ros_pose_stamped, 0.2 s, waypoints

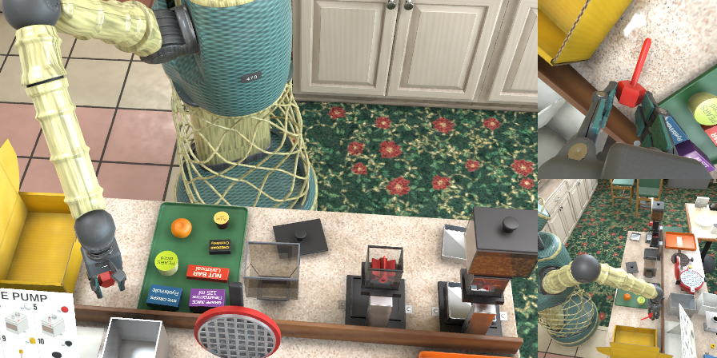R 663 -525 72, 1 -10 -100, -8 99 -10, 42. Camera 1559 -380 1555, -57 17 -80, 33 94 -3
pose: {position: {x: 0.6629, y: -0.5253, z: 0.0723}, orientation: {x: -0.038, y: 0.998, z: -0.048, w: 0.002}}
gripper: {position: 0.0419}

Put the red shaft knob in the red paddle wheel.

pose: {position: {x: 0.6732, y: -0.4543, z: 0.1353}, orientation: {x: -0.185, y: 0.982, z: -0.040, w: -0.004}}
gripper: {position: 0.0328}
